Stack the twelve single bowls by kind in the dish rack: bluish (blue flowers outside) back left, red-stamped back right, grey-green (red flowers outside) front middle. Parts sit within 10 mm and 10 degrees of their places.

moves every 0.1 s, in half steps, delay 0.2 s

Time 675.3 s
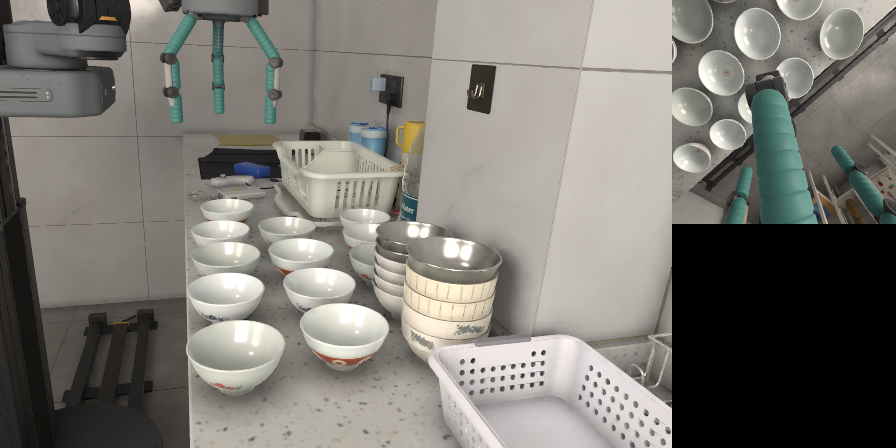C518 R460527443500600500527500404128e419424473

hold
R500504500
R500512500e500512500
R500526500e500526500
R500536500e500538500
R500546500e502542499
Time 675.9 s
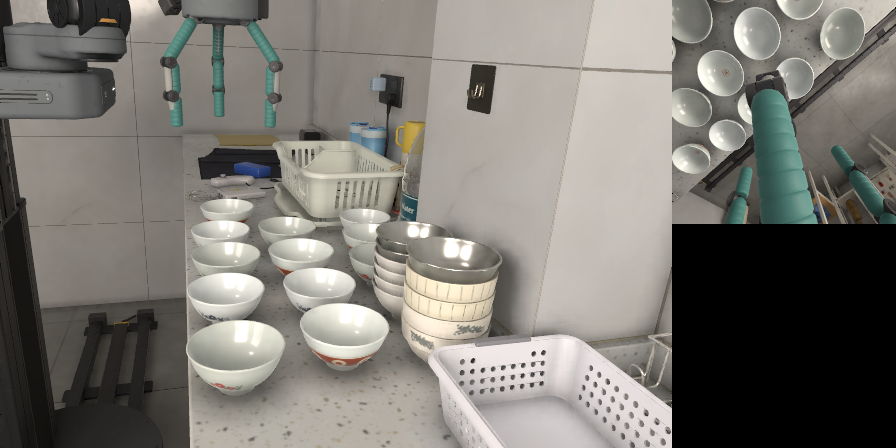C518 R460529443500600500527500404128e419424473

R500552500e503544497
R500548500e502542499
R500542500e500542500
R500540500e498542501
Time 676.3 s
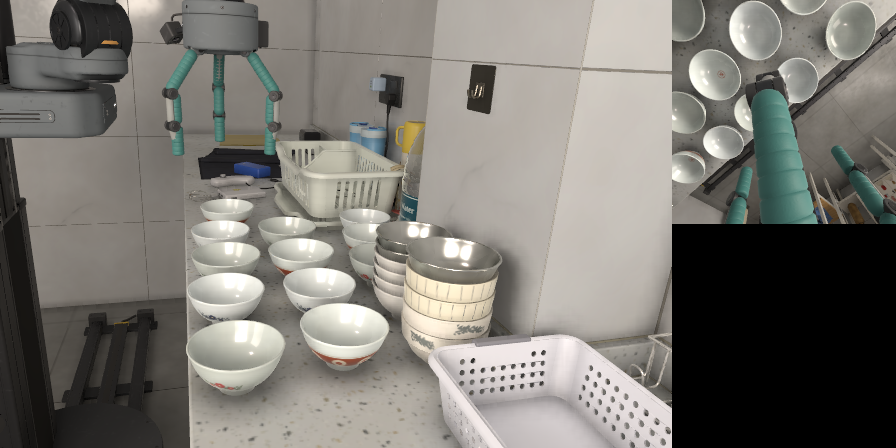C518 R460538443500600500527500404128e420433473

R500540500e498542501
R500542500e500542500
R500542500e500540500
R500540500e500540500
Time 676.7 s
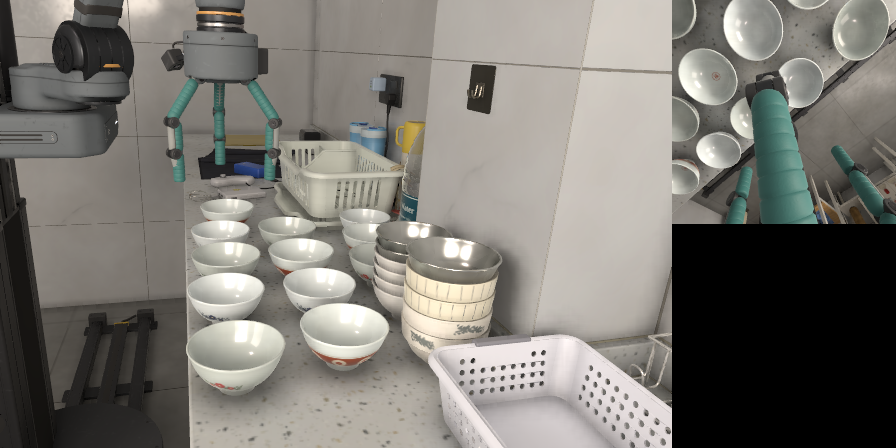C518 R460548443500600500527500404128e420442473

R500538500e498540501
R500540500e500540500
R500542500e500542500
R500540500e500542500
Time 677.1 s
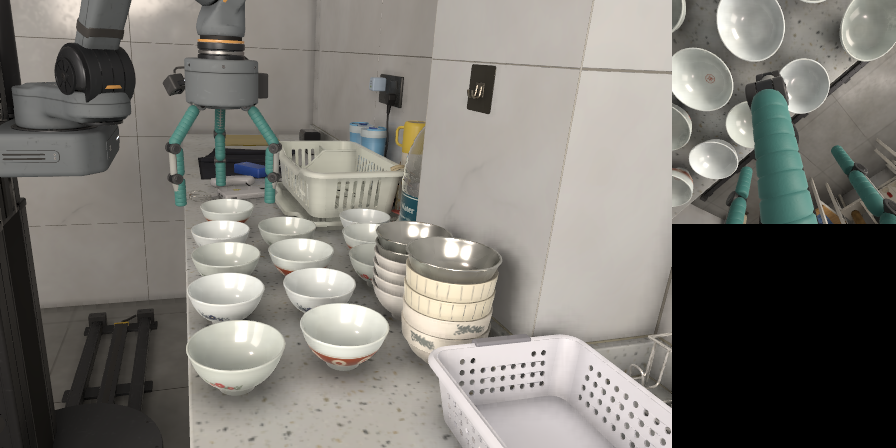C518 R460557443500600500527500404128e420451473

R500540500e500542500
R500536500e498540501
R500528500e495538504
R500514500e497524503
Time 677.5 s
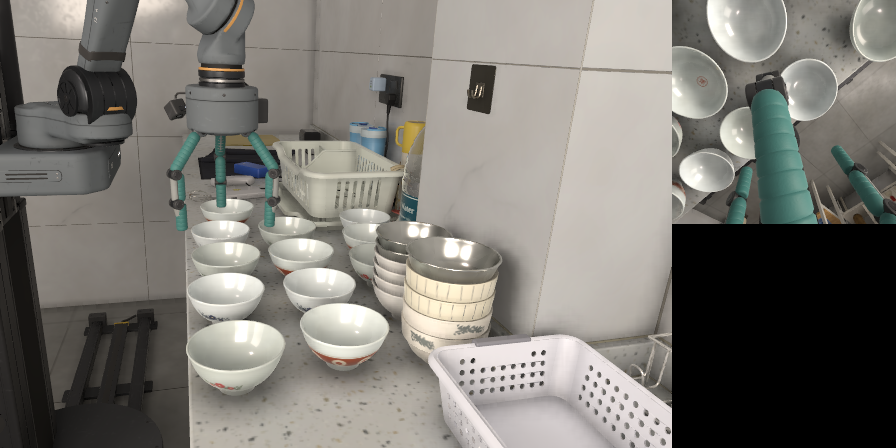C518 R460566443500600500527500404128e420460473

R500504500
hold
hold
hold
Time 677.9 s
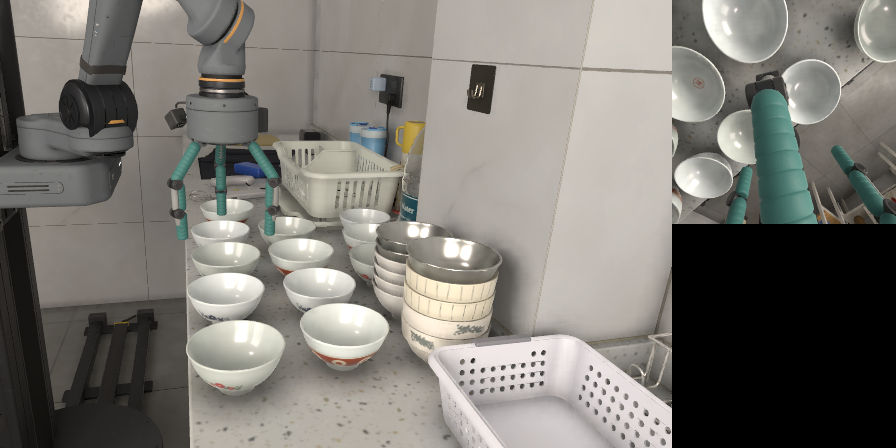C518 R460569443500600500527500404128e419465474

R499502496500500500460
R500504479504504501460
R499506456511510503460
R498508434520518504460
R498510421524522503460
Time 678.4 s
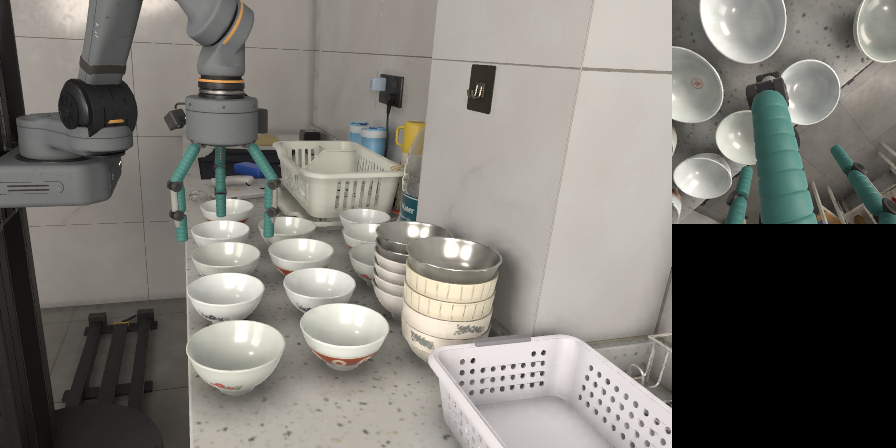C518 R460569442499600501526501403124e420466472

R500510420526524502460
R500510420528526502460
R501512422527526500460
R502516428525524499460
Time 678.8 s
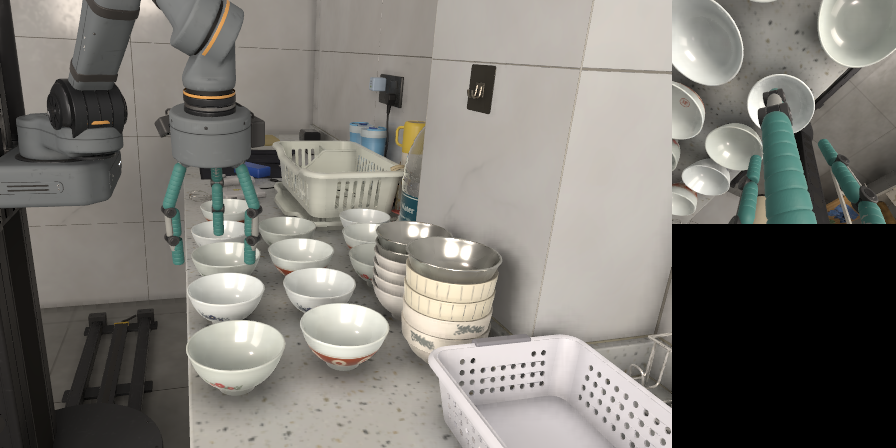C518 R460571427497598518511518402091e424476453

R507522448518516497460
R509524468510510497500
R507514487
R503504497
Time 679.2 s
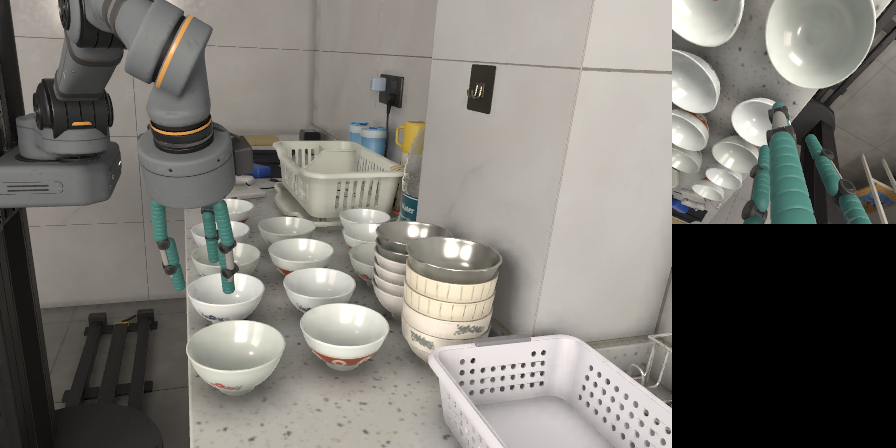C518 R460574412502593536495536407054e425495432

hold
hold
hold
R502518508
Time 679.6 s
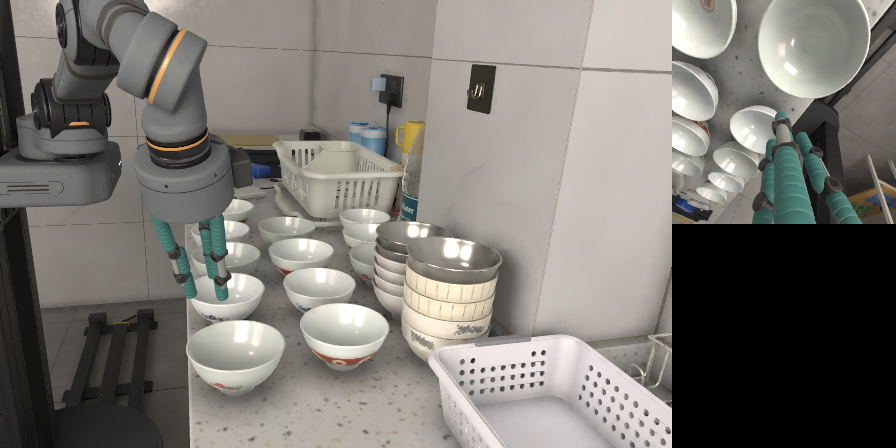C518 R461576410503593537493537408033e425498430

R505534517
R504542520
R504540518500500500468
R502530512
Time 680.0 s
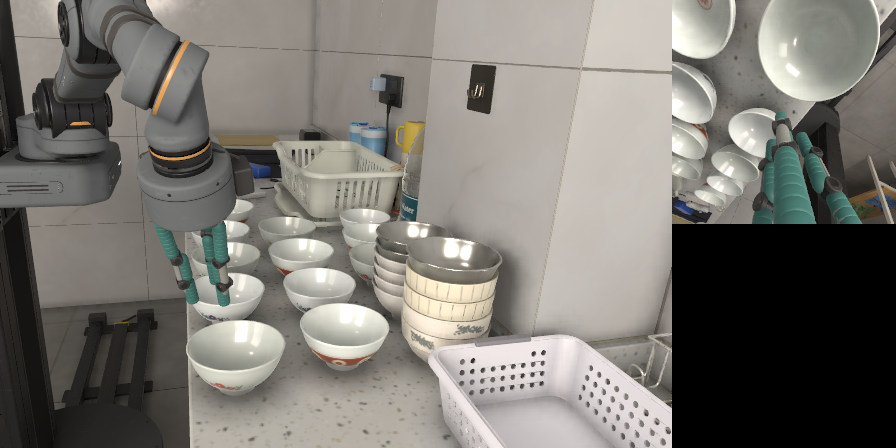C518 R462580412503593537493538408033e426498431

R500520508
R501510504
R501504502
hold
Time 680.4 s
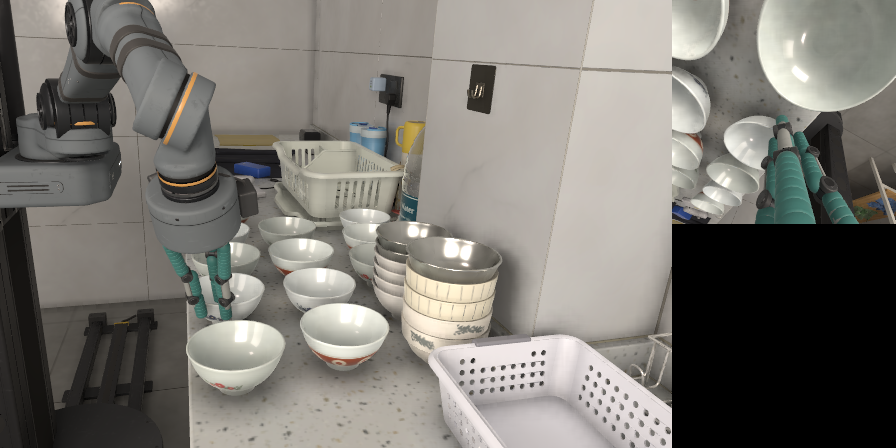C518 R462586415503593538493538408019e427498432

hold
hold
hold
R504488501
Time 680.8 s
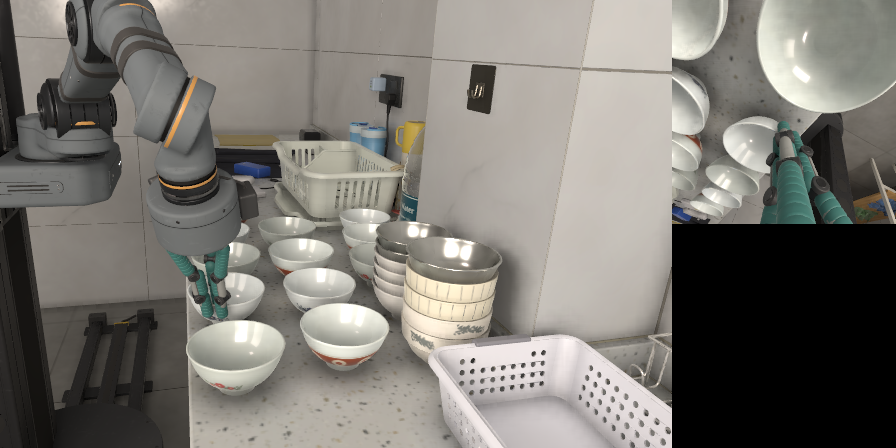C518 R462587415503593537493538408007e427498432

R511472503
R519454515500502500500
R525442532500504500500
R526436557500510500500
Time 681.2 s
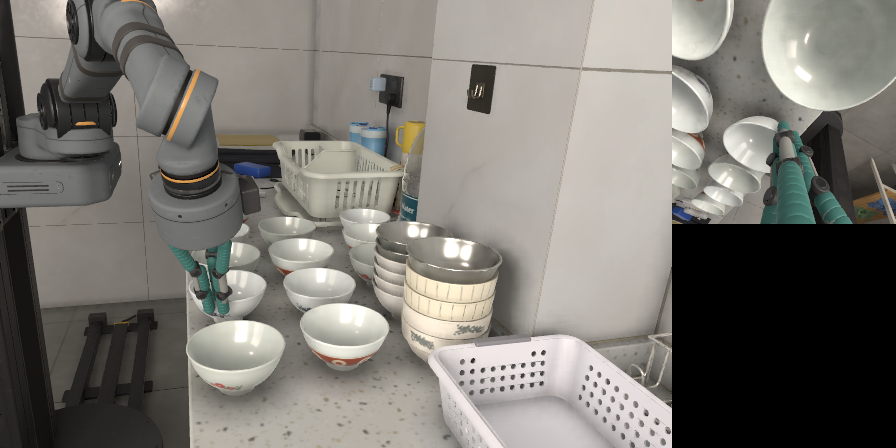C518 R463584415503593537493537407007e427497433

R527436578503516501500
R523444593503518501500
R521454600503518501500
R516464604502520499500
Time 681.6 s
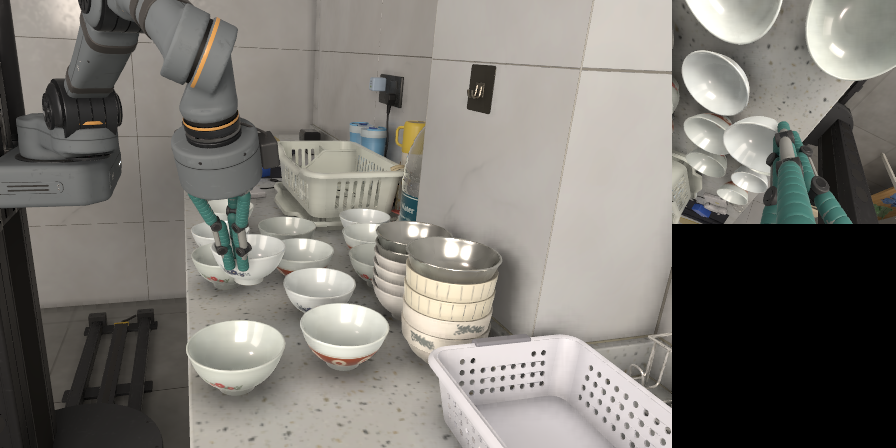C518 R469571426506593536486537408007e428486443

R515468607503522501500
R513470607503522501500
R513470607503522501500
R513470607503522501500
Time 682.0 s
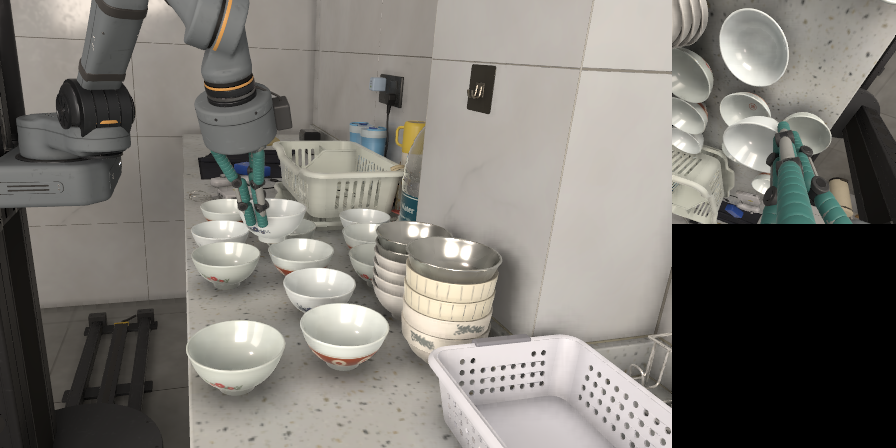C518 R472564445511593535474537411007e425472461

R513468607503522501500
R513466607502522499500
R514468605502522499500
R515468607503524501500
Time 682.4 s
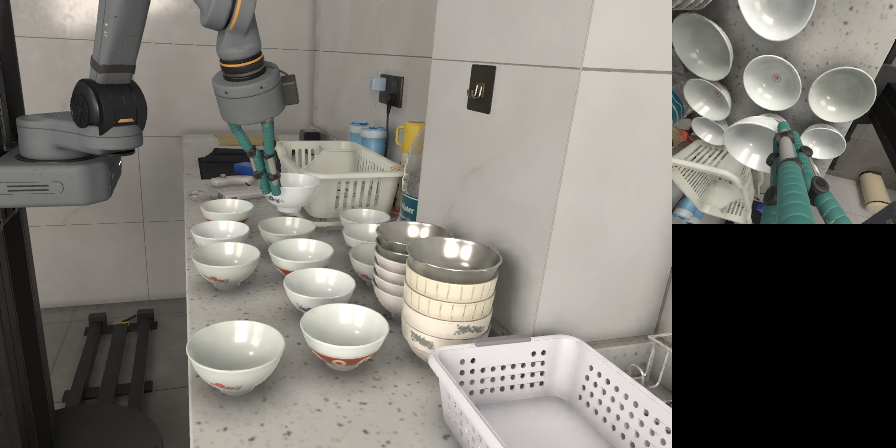C518 R476556471517593533457537418007e420464480

R515470607503524501500
R515474607502524499500
R513478609502524499500
R513480609503524501500
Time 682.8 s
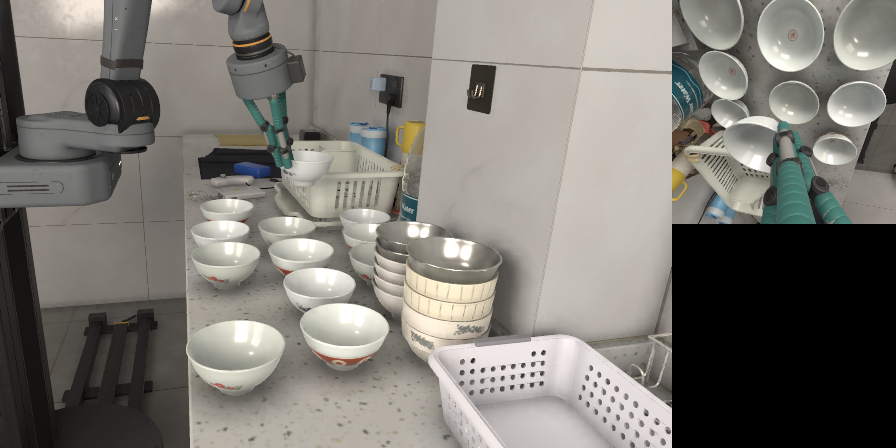C518 R479550494523593529443537427007e413460498

R515484608503524501500
R516488610502526499500
R515492608501526497500
R513492609502526499500
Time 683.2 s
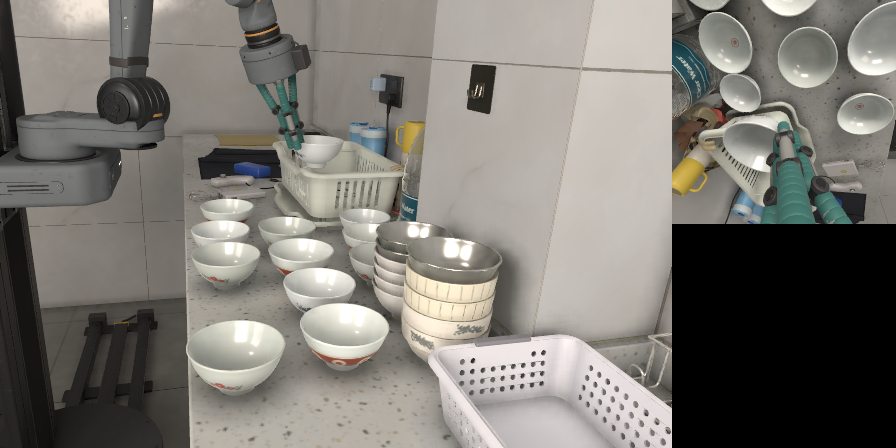C518 R482546518527593525430537439007e407459514

R515494608502526499500
R516496610502526499500
R514498611501524497500
R513498609501524497500
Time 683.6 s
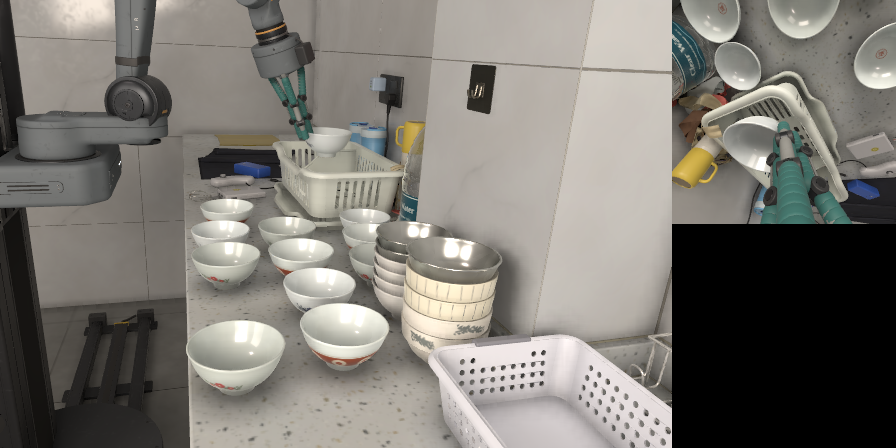C518 R485545541532593519420537453007e405459528

R516498610502524499500
R516498610502524499500
R516500610501522497500
R513504609503522497500
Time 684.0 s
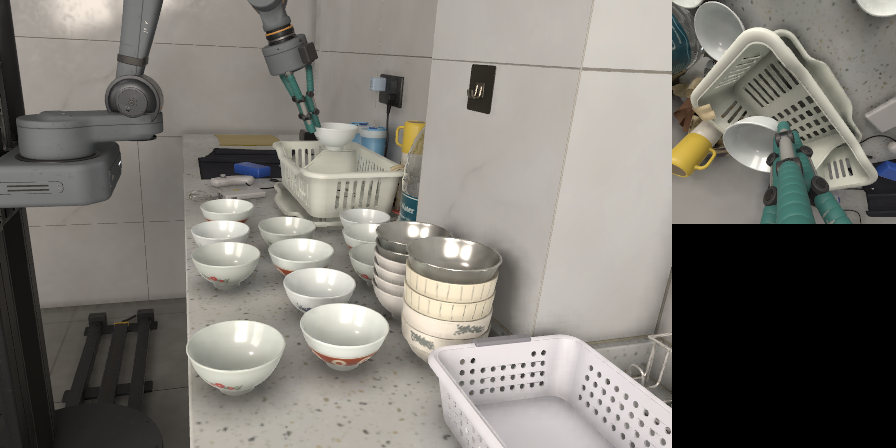C518 R488545565535593512412537469007e407460542

R513508609503522497500
R515512600501518497500
R514516590501514497500
R509514568502510499500
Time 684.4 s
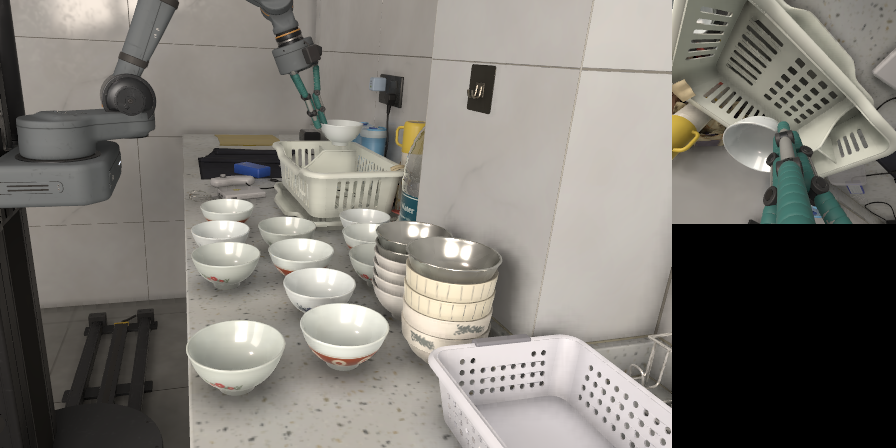C518 R491546588536593506408537484007e413465557

R506510546502506499500
R505504522
hold
hold
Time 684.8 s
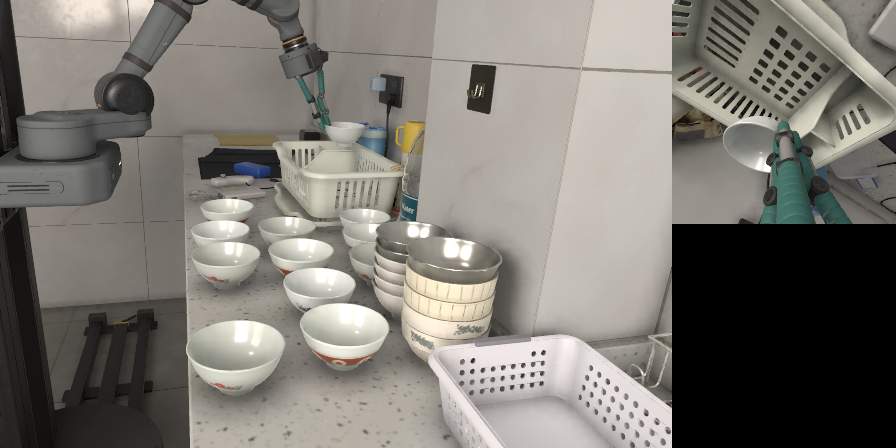C518 R493549604537593503407537492007e418471568

hold
R494520495
R492544494
R494574495
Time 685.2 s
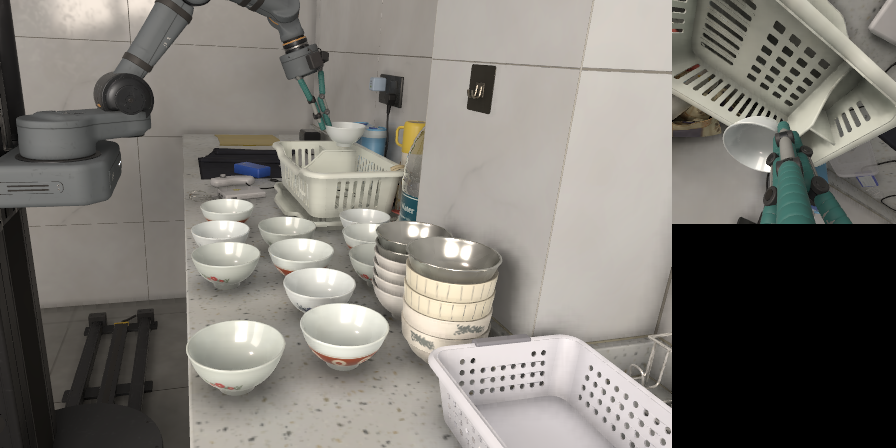C518 R494549605537593504407537492007e418471569

R495594497
R497594499
R500578500499500498500
R500556500
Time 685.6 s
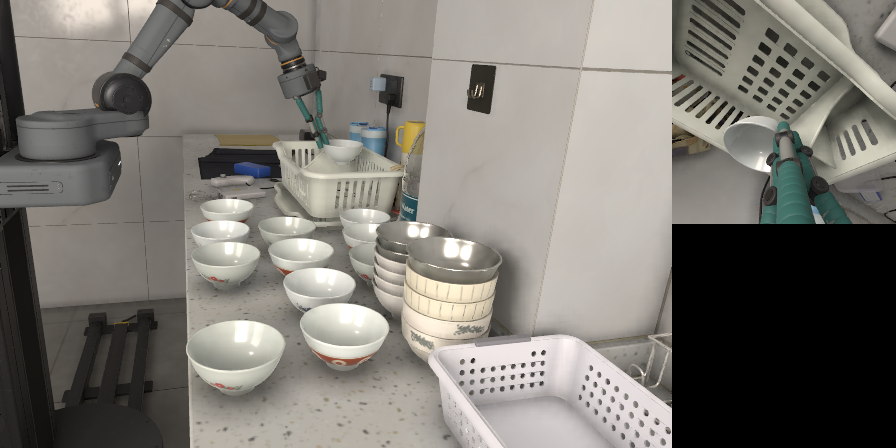C518 R492564604537593504407537492007e420473571

R500536500
R497520499
R500514500500500500514
hold
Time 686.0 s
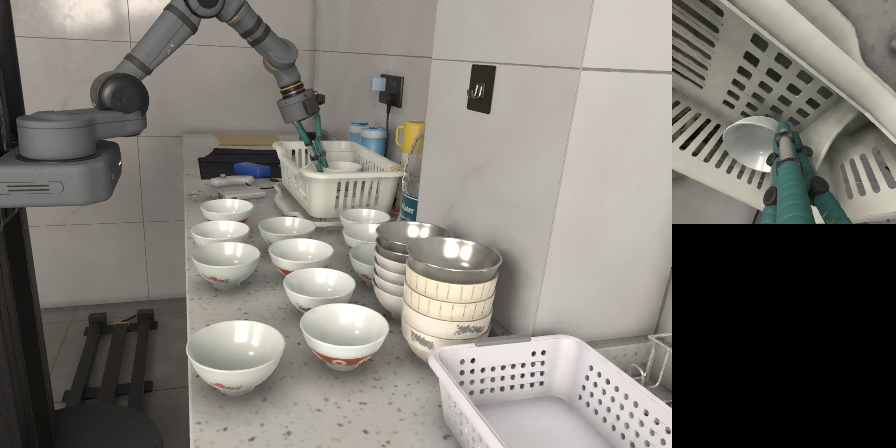C518 R492577604537593503408537492007e423477574

hold
hold
hold
hold
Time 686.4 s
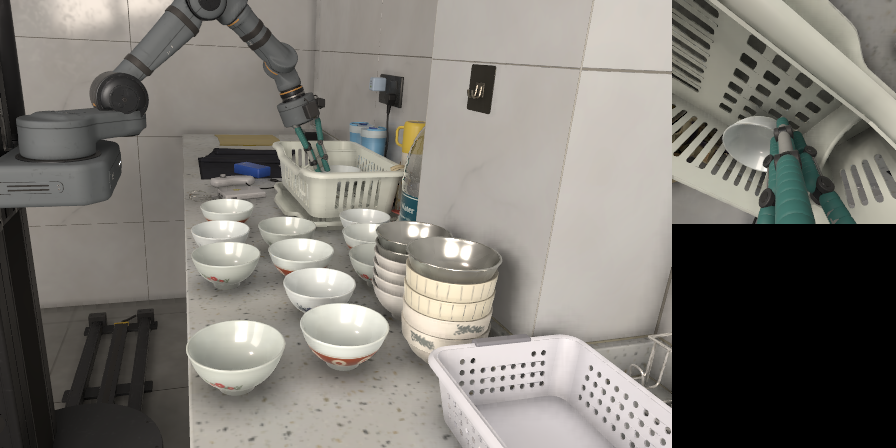C518 R492579604537593503408537492021e423478574

R491484499
R485462498
R474438498
R467422496500500500511
